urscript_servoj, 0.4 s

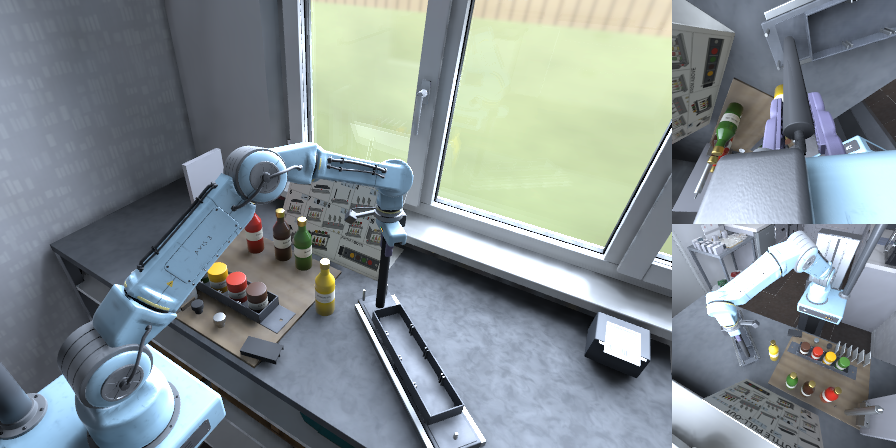R joints 9 51 -24 65 -3 81 -11, 663 -225 248, 0 0 -100, -70 -72 0, 25. Torso joints 587. Base. Camera -82 -539 886, 69 43 -58, 54 -84 1
servoj([0.1595, 0.8902, -0.4164, 1.1258, -0.0567, 1.4131, -0.1986])
rq_move(168)
set_torso([0.587])
set_base([0.000, 0.000, 0.0000])

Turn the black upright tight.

servoj([0.0733, 0.9712, -0.6828, 1.0732, 0.1277, 1.5201, 0.5694])
rq_move(255)
set_torso([0.588])
set_base([0.000, 0.000, -0.0002])
